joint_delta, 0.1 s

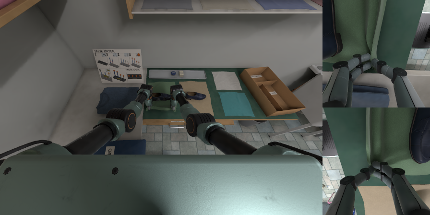R joints 36 -14 35 -12 -69 12, 577 -97 38, 4 0 -100, 100 0 4, 0, tips 0 -12 146, 12 -1 146, -12 0 146. L joints 40 -13 28 -11 -69 13, 572 96 35, 0 0 -100, -100 0 0, 0, tips 0 -3 141, 12 -21 145, -12 -18 146. Torso joints 903. Base. Head 0 60. Camera 122 0 827, 49 0 -87, 0 -100 0

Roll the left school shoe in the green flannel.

R526501489509470499500t500528484i500481490m500481489 L486496559497455492500t500484489i500513495m500519493 B500500500 E499500
